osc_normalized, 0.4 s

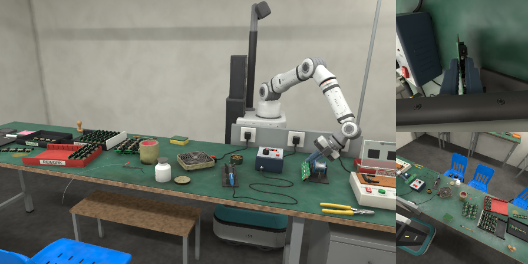R 262 -530 50, -68 3 -73, 73 -5 -68, 8. Base. Camera 65 -1839 569, -24 92 -30, 97 25 0

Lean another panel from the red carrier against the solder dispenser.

[0.008, -0.003, -0.069, 0.004, 0.020, 0.000, 1.00, 0.000, 0.000, 0.000]
